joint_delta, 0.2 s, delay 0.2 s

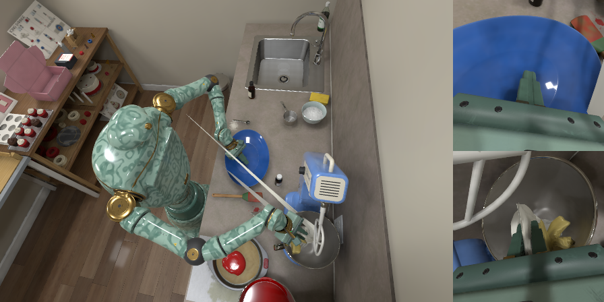R joints 83 22 -72 62 69 -81 95, 718 -195 1120, 65 -6 -76, -41 -87 -27, 11. L joints 61 59 -99 124 22 -50 -99, 428 174 932, 62 -36 -70, -51 -86 -1, 0. Torso joints 412. Base. Camera 562 -364 2130, -19 44 -88, 98 18 -12

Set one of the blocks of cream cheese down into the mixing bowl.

R495460495417481561402501 L501496496491507503496501
